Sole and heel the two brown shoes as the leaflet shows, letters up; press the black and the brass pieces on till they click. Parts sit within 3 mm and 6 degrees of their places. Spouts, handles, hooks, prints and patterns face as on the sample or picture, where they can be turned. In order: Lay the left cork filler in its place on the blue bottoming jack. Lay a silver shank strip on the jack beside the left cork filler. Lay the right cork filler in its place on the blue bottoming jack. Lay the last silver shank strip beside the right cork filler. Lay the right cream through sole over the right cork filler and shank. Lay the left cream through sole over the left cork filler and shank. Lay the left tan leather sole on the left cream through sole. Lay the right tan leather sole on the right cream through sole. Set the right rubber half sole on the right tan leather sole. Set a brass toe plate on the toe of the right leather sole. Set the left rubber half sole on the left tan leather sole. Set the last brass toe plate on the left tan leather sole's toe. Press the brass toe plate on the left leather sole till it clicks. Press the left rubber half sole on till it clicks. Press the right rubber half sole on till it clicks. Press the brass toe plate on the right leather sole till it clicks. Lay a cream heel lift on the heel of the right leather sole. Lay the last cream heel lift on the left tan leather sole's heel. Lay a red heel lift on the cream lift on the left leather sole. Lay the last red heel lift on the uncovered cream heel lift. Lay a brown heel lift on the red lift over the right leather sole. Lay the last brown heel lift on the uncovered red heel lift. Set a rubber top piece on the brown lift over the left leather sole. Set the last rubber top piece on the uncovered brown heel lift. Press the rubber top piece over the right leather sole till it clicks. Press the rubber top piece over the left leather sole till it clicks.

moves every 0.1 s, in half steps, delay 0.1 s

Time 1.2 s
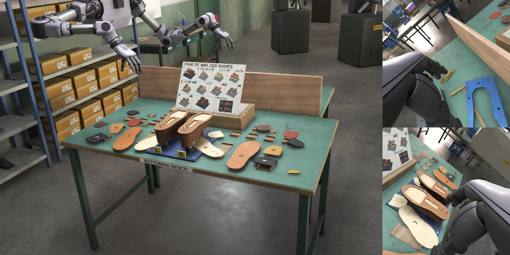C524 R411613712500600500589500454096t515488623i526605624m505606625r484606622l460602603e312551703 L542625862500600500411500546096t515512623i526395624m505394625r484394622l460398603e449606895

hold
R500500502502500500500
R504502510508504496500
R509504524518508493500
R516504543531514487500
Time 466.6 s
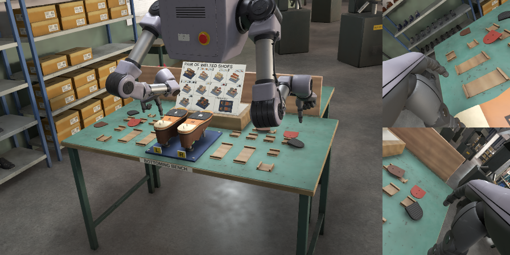C524 R609653626509599513537485592055t515498625i525594626m505544574r489540566l473538559e553610529 L435660677500600509594503466061t515505624i525402625m505456574r489460566l473463559e421597593

B524518535
B511508516
hold
hold
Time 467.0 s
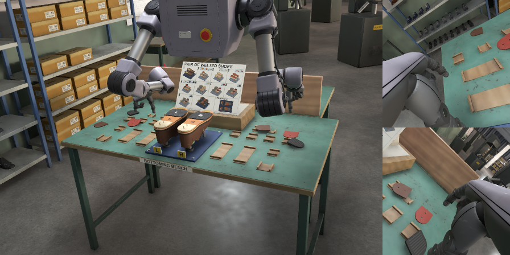C524 R604653651507599514527485595055t515498625i525594626m505544574r489540566l473538559e559610548 L425659683499600509597503476061t515505624i525402625m505456574r489460566l473463559e421597597

hold
hold
hold
hold
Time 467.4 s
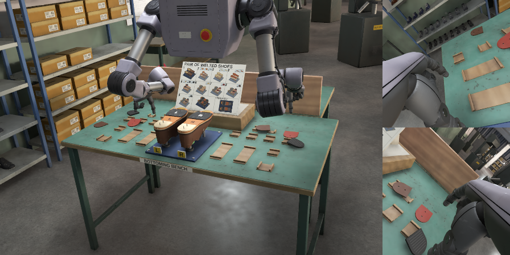C524 R604653649507599514527485595055t515498625i525594626m505544574r489540566l473538559e559610547 L426660682499600508597503476061t515505624i525402625m505456574r489460566l473463559e422597597

hold
L493506516t500496500i500504500
L485514531502500498500t500494500i500506500
L476522551t500494500
L469528565502500498500i500504501
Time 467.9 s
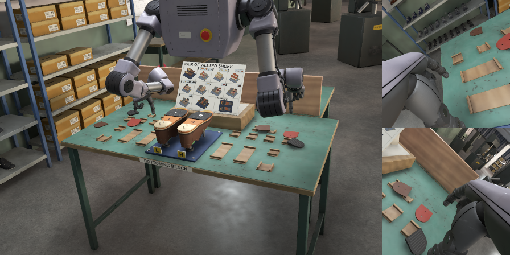C524 R605653650507599514527485595055t515498625i525594626m505544574r489540566l473538559e559610547 L424661686500600509597502476056t515502624i525406626m505456574r489460566l473463559e418598601

L464534581504500498500t500488501i499512501m500500498r500500498l500500499
L458540590504500496500t500497500i500503500m500501500r500500501l500500501
L458540592504500496500t500492501i500507500m500500499r500500499l500500499
L458540594504500496500t500506499i501494499m500500501r500500501l500500501
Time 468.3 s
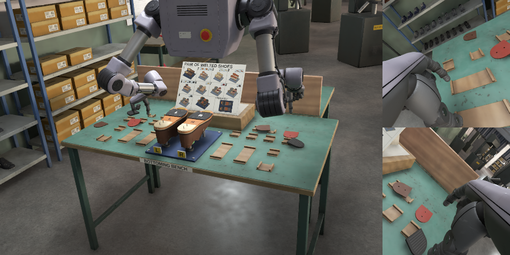C524 R604653650507599514527485595055t515498625i525594626m505544574r489540566l473538559e559610547 L417669702502599511597501476042t515493625i524415626m505456573r489460565l473463559e405599620

L458540594504502496500t500509500i501491500
L456542594506502496500t500511500
L456542594t500506500
L458542592504500498500
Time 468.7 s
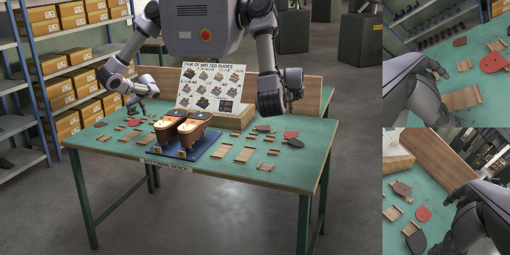C524 R604653650507599514527485595055t515498625i525594626m505544574r489540566l473538559e559610547 L406679726505599515597499475056t515502625i525406626m505456574r489460566l473463560e402603642

L460540592506500496500
L460540590
L464536581504500498500
L471534571504500498500
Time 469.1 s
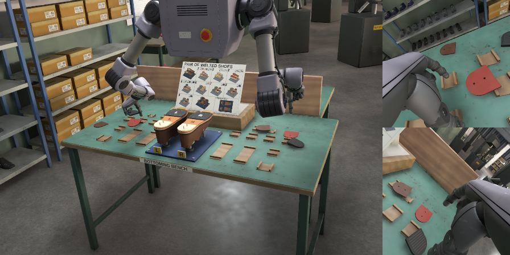C524 R604653650507599514527485595055t515498625i525594626m505544574r489540566l473538559e559610547 L398687743507598518597497475057t515502625i525405626m505456574r489460566l473463560e407607653

L476526555
L484520537502502500500
L493512518
L500504504502500500500
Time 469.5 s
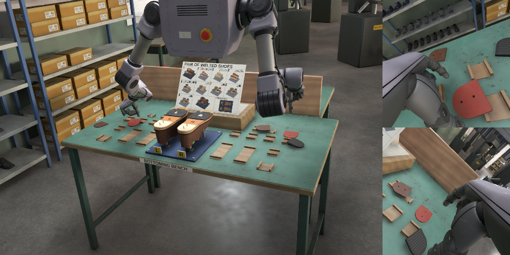C524 R604653650507599514527485595055t515498625i525594626m505544574r489540566l473538559e559610547 L392692756509598519597496475057t515502625i525405626m505456574r489460566l473463560e415611665

hold
hold
hold
hold
hold
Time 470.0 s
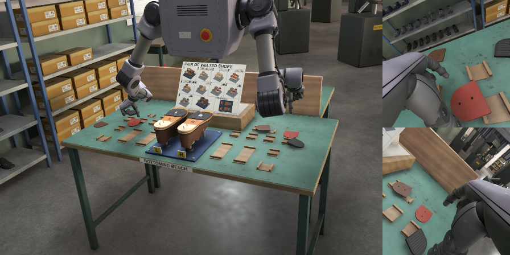C524 R604653650507599514527485595055t515498625i525594626m505544574r489540566l473538559e559610547 L392693757509598520597497475057t515502625i525405626m505456574r489460566l473463560e415611666

L502502498
hold
hold
hold
L500510506
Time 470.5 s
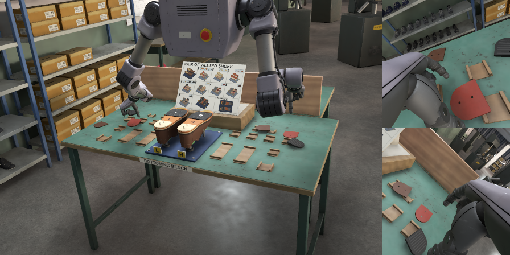C524 R604653650507599514527485595055t515498625i525594626m505544574r489540566l473538559e559610547 L393693756509598520597497475057t515502625i525405626m505456574r489460566l473463560e415611665

L502520510
L505532514
L505538516
L505540514
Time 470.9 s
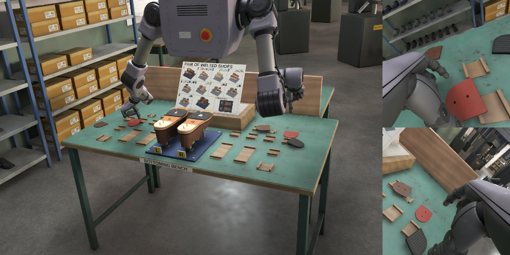C524 R604653650507599514527485595055t515498625i525594626m505544574r489540566l473538559e559610547 L393698759509598520597496475057t515502625i525405626m505456574r489460566l473463560e420613669

L503538512
L502532508
L502522504
hold
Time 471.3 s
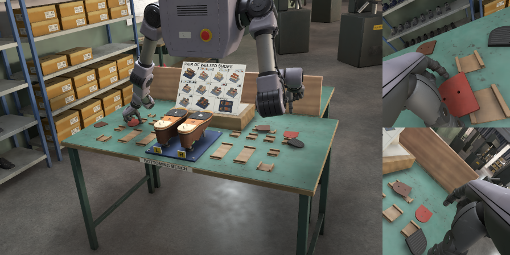C524 R604653650507599514527485595055t515498625i525594626m505544574r489540566l473538559e559610547 L394706761509598520597496475057t515502625i525405626m505456574r489460566l473463560e429614677

L500502500
hold
Lt500499500
Lt500496500i500503500
hold
Lt500496500i500503500
Lt500496500i500503500
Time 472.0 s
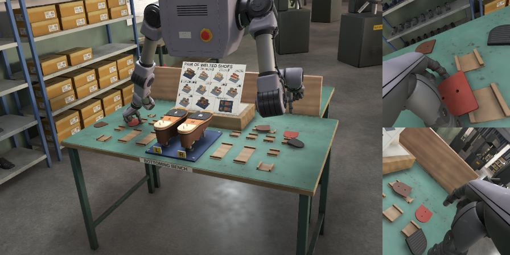C524 R604653650507599514527485595055t515498625i525594626m505544574r489540566l473538559e559610547 L394706761509598520597497475050t515497625i525409626m505456574r489460566l473463560e430614678

Lt500496500i500503500
Lt500496500i500503500
Lt500498500i500501500l500500499
Lt500496500i500504500m500500497r500500497l500500498
L500498500l500500497
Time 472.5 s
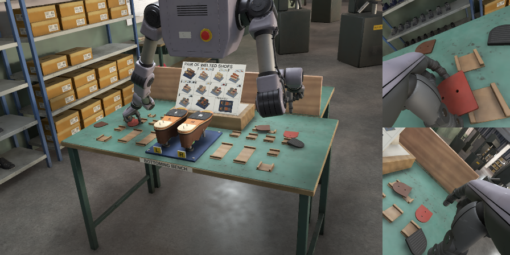C524 R604653650507599514527485595055t515498625i525594626m505544574r489540566l473538559e559610547 L394706761509598520597497475048t515496625i524409626m505456573r489460565l473463559e430614678

L500494500t500496500i500505500m500500497r500500497
L500488500t501495500i500505500m500500497r500500497l500500498
L500484500m500500497l500499498
L500480500m500500497r500499498
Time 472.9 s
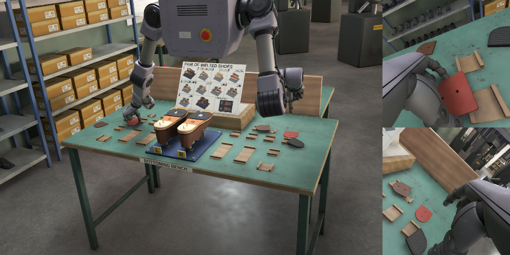C524 R604653650507599514527485595055t515498625i525594626m505544574r489540566l473538559e559610547 L394705761509598520597497475048t515496624i524410626m505456570r489460562l473463556e429614677

L500476500
L500472500
L500472500
L500476502
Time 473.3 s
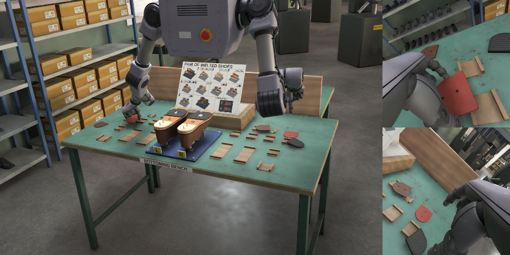C524 R604653650507599514527485595055t515498625i525594626m505544574r489540566l473538559e559610547 L394699761508598520597497475048t515496624i524410626m505456567r488459560l473462555e424614673

L502482500
L502490500
hold
hold
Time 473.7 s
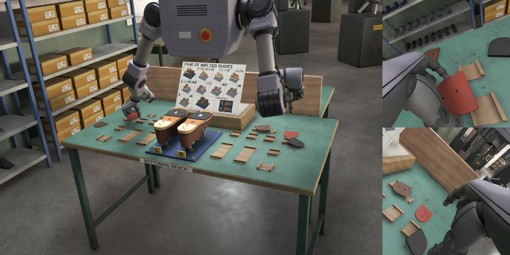C524 R604653650507599514527485595055t515498625i525594626m505544574r489540566l473538559e559610547 L394696761509598520597497475048t515496624i524410626m505456567r488459560l473462555e421613671

L498482500
L502462498
L515452481498504502500
L534454459496508502500
